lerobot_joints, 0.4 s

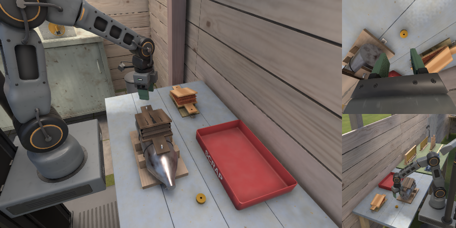R joints -24 8 119 0 53 55, 399 153 140, 1 0 -100, 52 86 0, 52. Torso joints 429. Camera 290 -488 564, 24 73 -64, 95 -32 -1
{"j1.pos": -24.3, "j2.pos": 7.7, "j3.pos": 118.7, "j4.pos": -0.1, "j5.pos": 53.2, "j6.pos": 55.4, "grip.pos": 55, "t1.pos": 428.9}

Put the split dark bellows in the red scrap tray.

{"j1.pos": -15.0, "j2.pos": -3.0, "j3.pos": 120.5, "j4.pos": 0.1, "j5.pos": 62.2, "j6.pos": 86.3, "grip.pos": 56, "t1.pos": 428.9}
